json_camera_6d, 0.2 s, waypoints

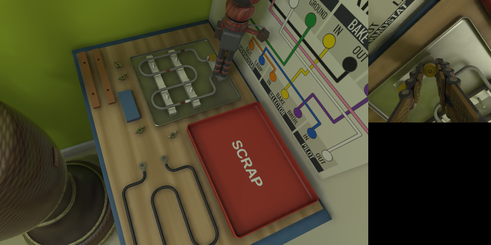R 124 -182 756, -6 44 90, -27 86 -44, 22. Camera 651, 7 -44 -89
{"arm": {"position": [0.124, -0.182, 0.756], "rotation": [0.962, 0.264, -0.067, -0.267, 0.859, -0.438], "gripper": 0.022}}

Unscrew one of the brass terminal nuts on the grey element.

{"arm": {"position": [0.123, -0.182, 0.755], "rotation": [0.998, -0.005, 0.069, 0.035, 0.899, -0.437], "gripper": 0.017}}
